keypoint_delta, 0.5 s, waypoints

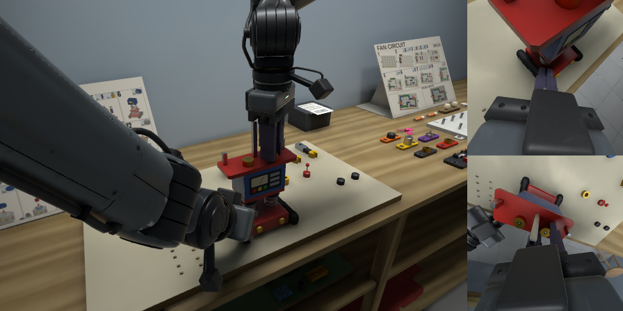R 61 248 477, 0 100 0, 50 0 86, 21. L 0 363 414, 30 66 69, 92 0 -40, 3. Base. Camera 430, -2 47 88, 100 4 0

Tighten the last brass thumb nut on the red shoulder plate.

R500500498493500522507501479 L499503499503502496495502500
